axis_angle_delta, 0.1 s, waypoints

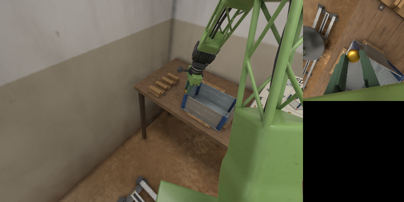R 651 185 153, -3 13 -99, 95 32 2, 27. Camera 17 217 706, 66 19 -73, 28 -96 0

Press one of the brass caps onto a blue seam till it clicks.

position: 0.1 0.0 -0.1; gripper: 0.0
